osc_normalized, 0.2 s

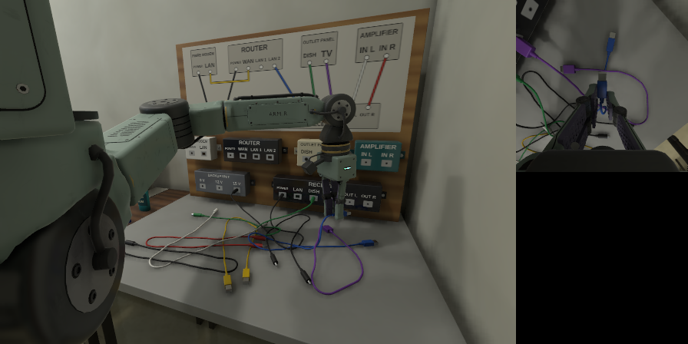R 728 -202 886, 5 -6 -100, -78 -62 0, 14. Base. Camera 154 -213 1130, 90 35 -25, 35 -94 -2

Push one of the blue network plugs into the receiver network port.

[0.072, 0.309, 0.040, -0.013, -0.028, 0.483, 0.93, 0.000, 0.000, 0.000]
